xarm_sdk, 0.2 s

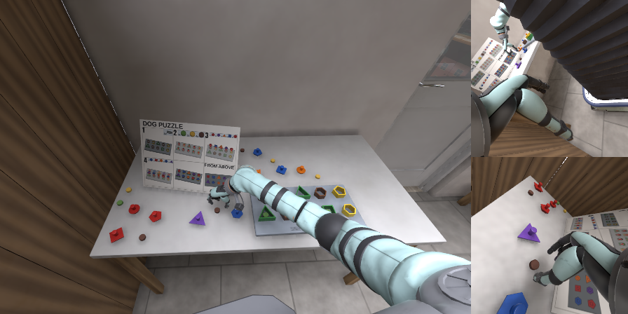R 502 -68 822, 0 0 -100, 51 86 0, 30, tips 12 10 105, 13 69 105, 5 36 62. L 68 331 814, 0 0 -100, -62 79 0, 81, tips 13 10 103, 18 -89 104, 3 -90 105. Base. Head -15 43. Camera 88 -20 1487, 69 -19 -70, -25 -97 1
right.set_servo_cartesian([501.5, -67.5, 822.2, -180.0, -0.3, 149.6])
right.set_gripper_position(313)
right.move_thumb(12.3, 10.3, 104.5)
right.move_index(12.9, 68.6, 105.0)
right.move_middle(5.5, 36.4, 62.2)
left.set_servo_cartesian([68.0, 331.1, 813.6, -179.9, 0.0, -141.9])
left.set_gripper_position(850)
left.move_thumb(12.7, 10.3, 103.3)
left.move_index(17.8, -89.0, 104.3)
left.move_middle(3.4, -89.5, 105.2)
base.move(0.0, 0.0, 0.0)
head.move(-14.7, 42.8)

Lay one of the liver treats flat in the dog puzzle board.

right.set_servo_cartesian([509.8, -57.9, 810.4, -180.2, 0.1, 149.5])
right.move_thumb(12.4, 10.1, 104.5)
right.move_index(12.9, 68.4, 105.0)
right.move_middle(5.5, 36.5, 61.7)
left.set_servo_cartesian([68.1, 331.1, 813.5, -179.9, 0.1, -141.9])
